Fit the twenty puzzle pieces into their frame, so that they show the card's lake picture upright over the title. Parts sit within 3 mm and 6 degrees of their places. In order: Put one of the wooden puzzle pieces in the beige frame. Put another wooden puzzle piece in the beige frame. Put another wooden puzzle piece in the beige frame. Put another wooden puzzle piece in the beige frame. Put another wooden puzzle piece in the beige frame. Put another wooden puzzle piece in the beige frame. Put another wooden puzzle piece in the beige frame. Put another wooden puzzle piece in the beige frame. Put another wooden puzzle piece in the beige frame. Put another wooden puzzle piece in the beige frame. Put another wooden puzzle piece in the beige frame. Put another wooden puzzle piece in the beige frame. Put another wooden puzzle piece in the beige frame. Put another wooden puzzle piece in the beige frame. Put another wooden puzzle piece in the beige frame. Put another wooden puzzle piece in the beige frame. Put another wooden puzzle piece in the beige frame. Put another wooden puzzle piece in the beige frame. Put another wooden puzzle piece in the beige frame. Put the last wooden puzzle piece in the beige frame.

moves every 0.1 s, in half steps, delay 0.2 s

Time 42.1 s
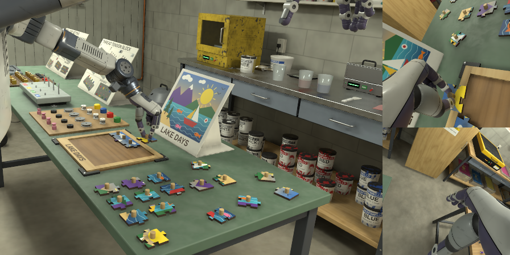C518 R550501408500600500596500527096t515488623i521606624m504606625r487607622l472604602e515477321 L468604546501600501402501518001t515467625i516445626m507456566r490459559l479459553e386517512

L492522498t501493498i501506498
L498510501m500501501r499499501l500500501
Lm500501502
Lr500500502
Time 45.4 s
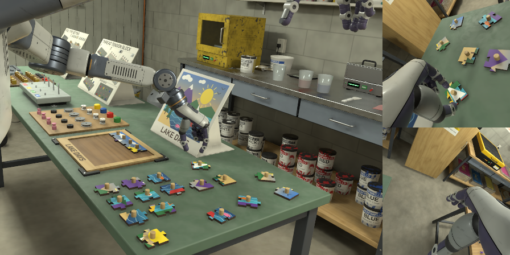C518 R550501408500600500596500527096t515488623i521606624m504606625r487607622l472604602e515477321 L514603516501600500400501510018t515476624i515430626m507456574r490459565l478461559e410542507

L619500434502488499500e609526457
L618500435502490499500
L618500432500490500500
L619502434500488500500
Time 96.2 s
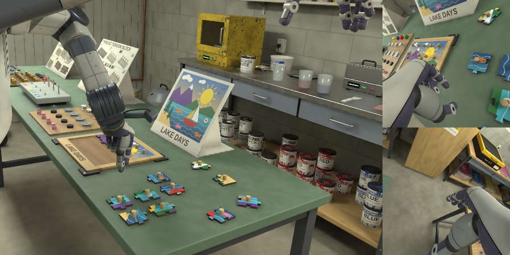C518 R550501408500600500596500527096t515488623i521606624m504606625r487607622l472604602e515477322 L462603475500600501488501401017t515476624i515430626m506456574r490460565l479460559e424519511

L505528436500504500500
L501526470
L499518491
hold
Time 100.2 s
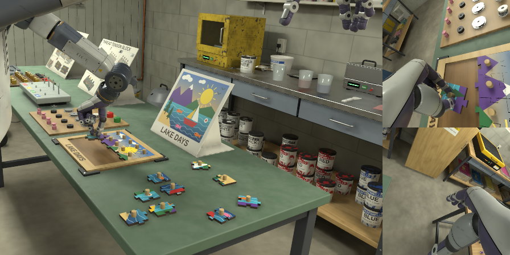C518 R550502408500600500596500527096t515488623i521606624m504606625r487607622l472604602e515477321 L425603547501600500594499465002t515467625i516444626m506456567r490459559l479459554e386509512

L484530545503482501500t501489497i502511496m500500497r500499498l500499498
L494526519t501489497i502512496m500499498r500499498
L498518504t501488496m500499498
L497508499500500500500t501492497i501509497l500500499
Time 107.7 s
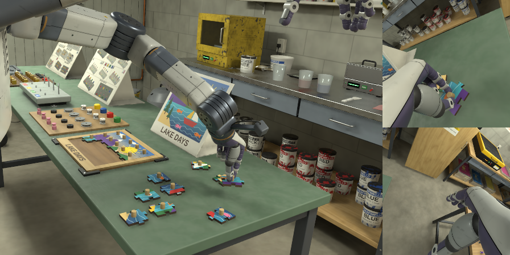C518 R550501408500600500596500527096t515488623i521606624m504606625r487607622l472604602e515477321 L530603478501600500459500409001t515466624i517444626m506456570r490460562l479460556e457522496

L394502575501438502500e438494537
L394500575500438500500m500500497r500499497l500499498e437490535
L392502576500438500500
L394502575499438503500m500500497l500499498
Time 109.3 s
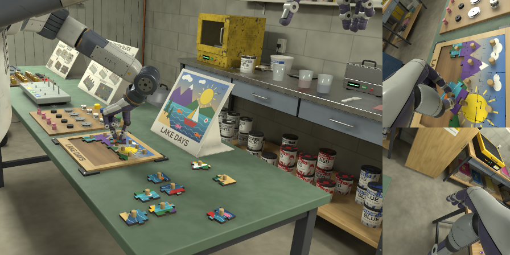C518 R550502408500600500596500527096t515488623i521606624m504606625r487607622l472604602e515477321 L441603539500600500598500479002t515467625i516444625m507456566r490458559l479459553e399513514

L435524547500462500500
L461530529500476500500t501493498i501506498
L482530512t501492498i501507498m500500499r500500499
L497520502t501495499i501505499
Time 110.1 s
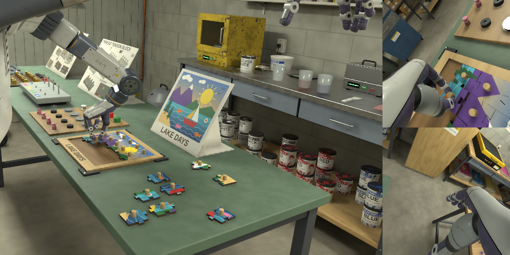C518 R551502408500600500596500527096t515488623i521606624m504606625r487607622l472604602e515477321 L426610549500600500600500509002t516466625i516444626m506456566r490458559l479459553e397515514

hold
hold
L502502499503502501500
L501506497
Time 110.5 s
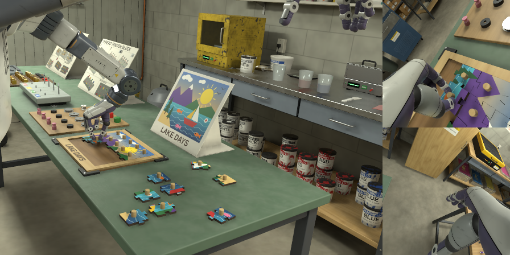C518 R551502408500600500596500527096t515488623i521606624m504606625r487607622l472604602e515477321 L426610549500600500600500509002t515467624i516444625m507456566r490458560l478459554e397515514

L499508498
L500508500
L500508500
L500506500500502500500
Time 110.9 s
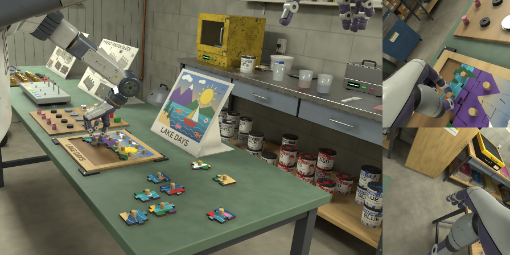C518 R550502408500600500596500527096t515488623i521606624m504606625r487607622l472604602e515477321 L426611549499600502600500508002t515467624i516444625m507456566r490458560l478459554e398515514

hold
hold
hold
L500502500t500497499i500502499
L500504500t501500500i500501500
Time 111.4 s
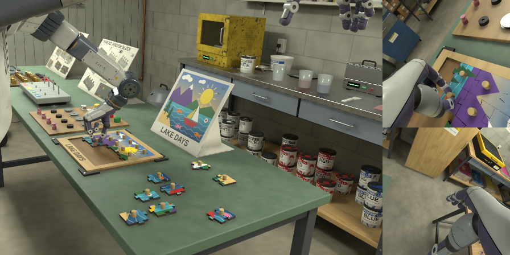C518 R550502408500600500596500527096t515488623i521606624m504606625r487607622l472604602e515477321 L426612549499600502600500507002t515467624i516444625m507456566r490458560l478459554e398515514

Lt500502500i500498500
L502500499t500504500i500496500
L502488499t500510500i499487500m500500502r500501502l500500501
L504472495499498498500t500508500i499485500r500502503l501501503
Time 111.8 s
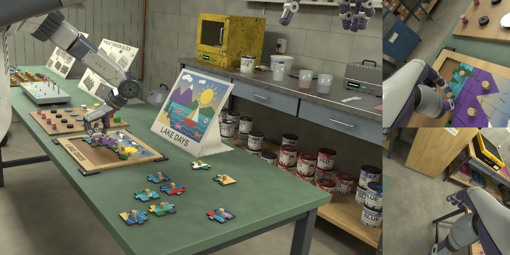C518 R550502408500600500596500527096t515488623i521606624m504606625r487607622l472604602e515477321 L426612549499600502600500507004t515468624i516443625m507456567r490458560l478459554e398515514

L515458475500494500500t500504500i499492500m500499503r500502503l501502503
L529454454500488500500m500500502r500501503l501501503
L547466427500482500500m499500502l500500502
L560482406498478501500i500501500m499500502r500500502
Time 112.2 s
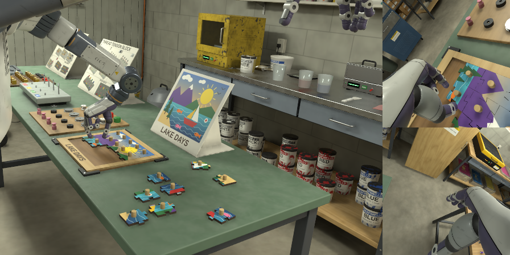C518 R550502408500600500596500527096t515488623i521606624m504606625r487607622l472604602e515477321 L429606546500600502600500509019t515476624i515429625m507455569r490460563l479461557e396513514

L569496395498476501500m500500502l500500501e536506502
L569500395497474499500m500500502r500499501l500500501e543506502
L569500395497474499500m500500502r500499501
L566500395498474501500
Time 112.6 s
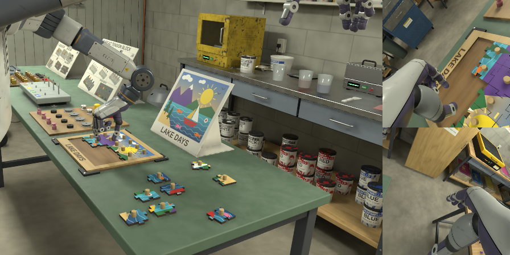C518 R551502408500600500596500527096t515488623i521606624m504606625r487607622l472604602e515477321 L443603525500600501596500527018t515476624i515430626m506456572r490460565l479461559e401514514

L568500391500474500500m500500501
L568502393499474498500m500501501
L570502392497474499500
L567500396497476499500m500500501
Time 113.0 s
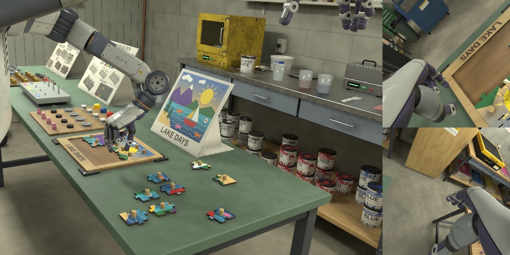C518 R550501408500600500596500527096t515488623i521606624m504606625r487607622l472604602e515477321 L457603503500600501590500544018t515476624i515430626m506456573r490460566l478461559e411517514

L568500393499474498500
L566500395499474498500
L568500393499474498500
L568502393499476498500e566520477
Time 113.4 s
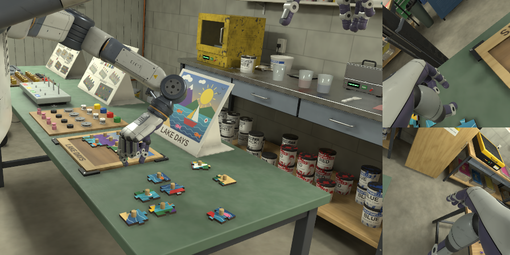C518 R550502408500600500596500527096t515488623i521606624m504606625r487607622l472604602e515477321 L470603482500600501581500559018t515476624i515430626m506456574r490460566l478461559e423522511

L568504393497476499500e569518473
L566508397497476499500
L555516417500478500500
L541524439500484500500
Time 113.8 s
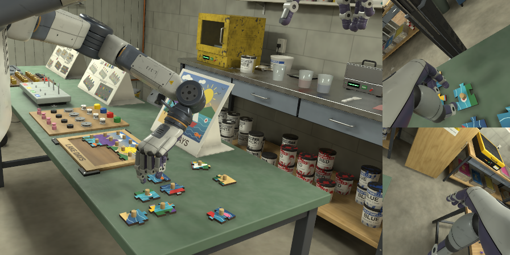C518 R551502408500600500596500527096t515488623i521606624m504606625r487607622l472604602e515477321 L484604461500600500569500572018t515476624i515430626m506456574r490460566l478461559e437526506

L522526465499492498500
L509522484499496498500
hold
hold
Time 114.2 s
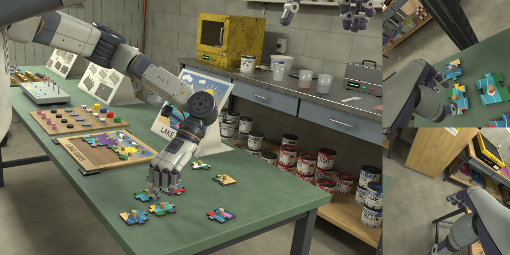C518 R551502408500600500596500527096t515488623i521606624m504606625r487607622l472604602e515477321 L490608452500600500564500577018t515476624i515430626m506456574r490460566l478461559e443530502

hold
hold
L500512500t500496500i500505500
L500522500
L500528500t500496500i500506500
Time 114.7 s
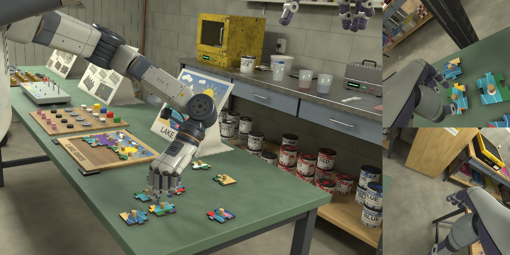C518 R550502408500600500596500527096t515488623i521606624m504606625r487607622l472604602e515477321 L490609452500600500563500577017t515476624i515430626m506456574r490460566l478461559e443530502

L502522499t500496500i500506500
L500514500t500496500i501506500
Lt500496500i501506500
Lt500496500i501506500
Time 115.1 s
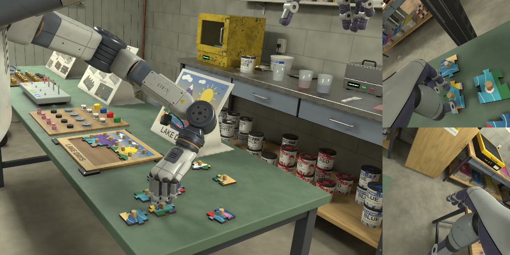C518 R551502408500600500596500527096t515488623i521606624m504606625r487607622l472604602e515477321 L490613452500600500564500577009t515471624i515437626m506456574r490460566l478461559e443532501

Lt499496500i500506500
Lt500501500i501507500
Lt500497499i500505498
Lt501492498i501508497m500500498r500500498l500500499
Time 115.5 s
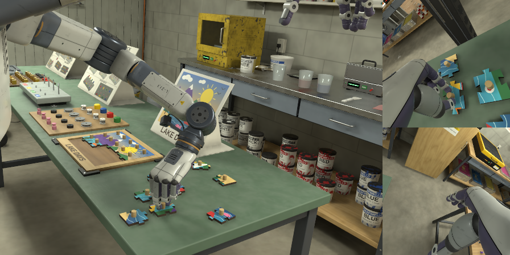C518 R550501408500600500596500527096t515488623i521606624m504606625r487607622l472604602e515477321 L490613452500600500564500577003t515467625i516443626m506456574r490460566l478461559e443532501

L501494502t501487496i502510495m500500497r500500497l501500497
L499478503t501487496m500500497r500500497
L492460513499492498500t501487496i502512496m500500497r500500497l501499497
L478448535500480500500t501492498i501509498m500500497r500500497
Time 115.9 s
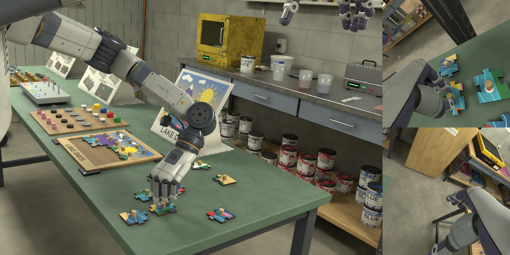C518 R551502408500600500596500527096t515488623i521606624m504606625r487607622l472604602e515477321 L490613452500600500564500577001t515467624i516445625m506456572r490460564l479461557e443531501

L459454564500466500500t501495499i501506498m500500497r500500497l500500498
L444472589500454500500m500500497r500499498l500500498
L435488604500446500500t501493499i501507498m500500497l500499498
L433496611498442501500t501494498i501506498m500500499l500499499
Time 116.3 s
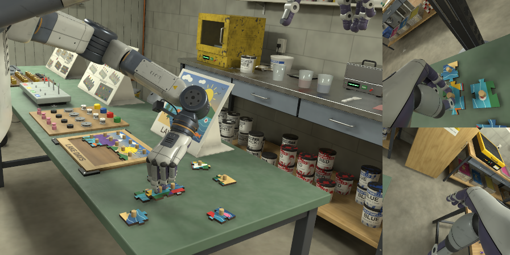C518 R551502407500600500596500527096t515488623i521606624m504606625r487607622l472604602e515477321 L485604461500600500550500587002t515467624i516444626m506456568r490460560l479460555e428525509

L433500611498440501500
L432500609500440500500t501494498i501507498
L432500609500440500500i501506498
L432500609500442500500
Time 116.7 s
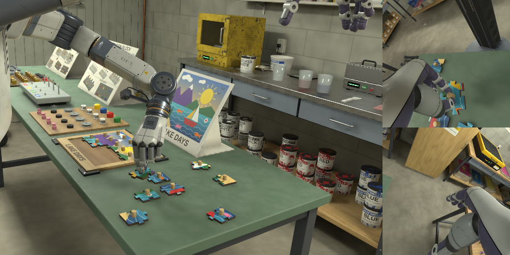C518 R550502408500600500596500527096t515488623i521606624m504606625r487607622l472604602e515477321 L472603480500600499516501599002t515467624i516444626m506456567r490459559l479459553e409519513

L433500611500442500500
L433500611500442500500
L431500612500440500500
L431500612502440499500l500500501
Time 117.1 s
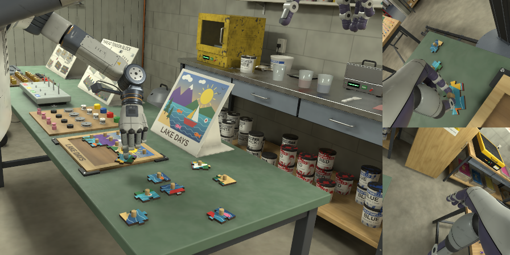C518 R550501408500600500596500527096t515488623i521606624m504606625r487607622l472604602e515477321 L457603505500600499470501595002t515467624i516444626m506456567r490459559l479459553e387509513

L432502609503442501500e460478491
L433506608501444502500e468488493
L444514591500450500500
L458526570500462500500
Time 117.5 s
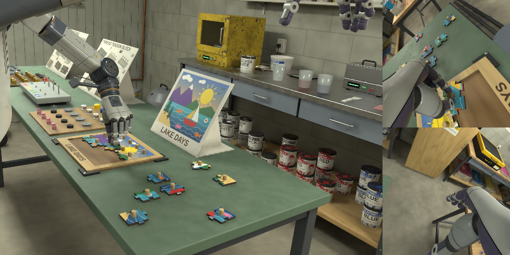C518 R550502408500600500596500527096t515488623i521606624m504606625r487607622l472604602e515477321 L442603527500600500434500575002t515467624i516444626m506456567r490459559l478459554e379504510

L475534541500478500500
L490528517
L498520504503498501500
hold
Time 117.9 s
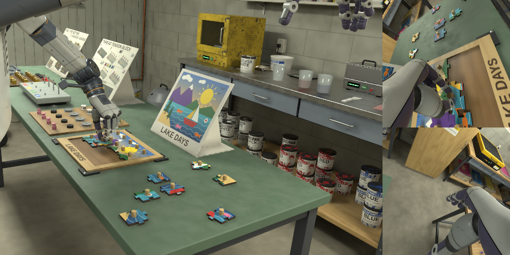C518 R550501408500600500596500527096t515488623i521606624m504606625r487607622l472604602e515477321 L435608540501600499419501558002t515467624i516444626m506456567r490459559l478459554e380506511

hold
hold
hold
L502502499497500499500
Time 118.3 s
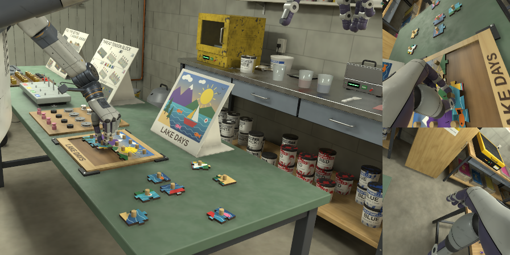C518 R551502408500600500596500527096t515488623i521606624m504606625r487607622l472604602e515477321 L434610540500600500418500558002t515467624i516444626m506456567r490459559l478459554e381506511

L502504499494500499500
L501506497494500499500
L501508497
L502510499500498500500
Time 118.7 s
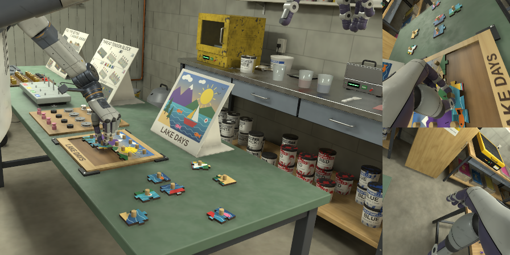C518 R551502408500600500596500527096t515488623i521606624m504606625r487607622l472604602e515477321 L435610540501600498418502558002t515467624i516444626m506456567r490459559l478459554e382507511

L500510500500498500500
L500506500
hold
hold
